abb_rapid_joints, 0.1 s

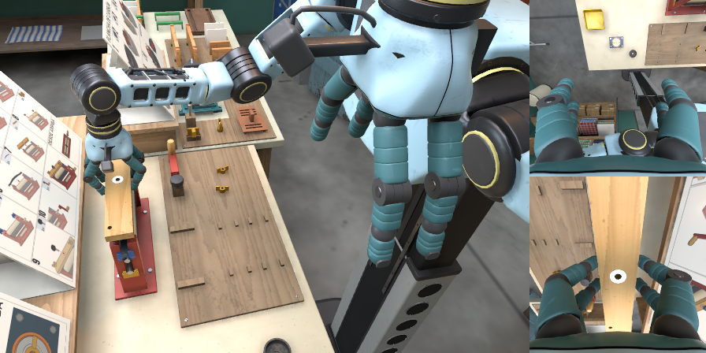R joints 37 9 -27 74 23 -105 21, 539 -160 1020, 0 -1 -100, 100 4 0, 43, tips 19 -29 130, 19 30 131, -19 30 131, -19 -29 131. L joints 169 72 -120 124 -44 116 -34, 272 282 1418, 0 0 -100, 0 -100 0, 112, tips 19 66 131, 19 -66 131, -19 -66 131, -19 66 131. Torso joints 899. Base. Camera 418 487 1636, -21 -69 -69, -97 22 7
T_ROB_R: MoveAbsJ [37.5,9.2,-26.6,74.5,23.0,-105.1,20.7], vmax, fine, tool0;
T_ROB_R: g_MoveTo 43.0;
T_ROB_R: Set_thumb [18.6,-29.2,129.8];
T_ROB_R: Set_index [18.6,30.1,130.9];
T_ROB_R: Set_middle [-18.6,30.0,131.0];
T_ROB_R: Set_ring [-18.6,-29.4,130.8];
T_ROB_L: MoveAbsJ [168.9,72.4,-119.5,123.8,-44.2,115.6,-33.8], vmax, fine, tool0;
T_ROB_L: g_MoveTo 111.7;
T_ROB_L: Set_thumb [18.6,66.1,131.0];
T_ROB_L: Set_index [18.6,-66.1,131.0];
T_ROB_L: Set_middle [-18.6,-66.1,131.0];
T_ROB_L: Set_ring [-18.6,66.1,131.0];
Set_torso [899.4];
Set_base [0.0,0.0,0.0];

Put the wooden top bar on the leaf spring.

T_ROB_R: MoveAbsJ [36.8,9.3,-26.8,74.1,23.0,-103.6,20.1], vmax, fine, tool0;
T_ROB_R: g_MoveTo 27.9;
T_ROB_R: Set_thumb [18.7,-4.1,121.7];
T_ROB_R: Set_index [18.6,-10.9,111.9];
T_ROB_R: Set_middle [-18.6,-11.0,112.0];
T_ROB_R: Set_ring [-18.6,8.7,113.8];
Set_base [-0.1,0.0,0.0];
